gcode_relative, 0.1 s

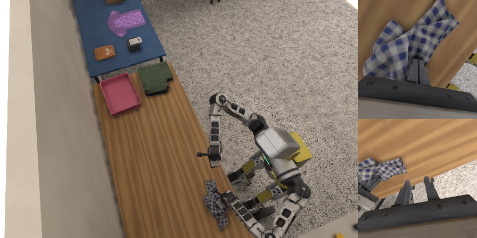R 377 -130 944, 0 0 -100, -20 -98 0, 33. L 399 63 805, 10 -25 -96, -93 -36 0, 2. Base. Camera 682 345 2393, -13 -51 -85, -94 33 -5

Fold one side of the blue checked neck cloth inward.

T1 G91 G1 X0.3 Y8.3 Z-12.2 A0.0 B0.0 C0.2 S32.7
T2 G91 G1 X-0.2 Y1.6 Z4.4 A-2.2 B-0.9 C-0.6 S0.0
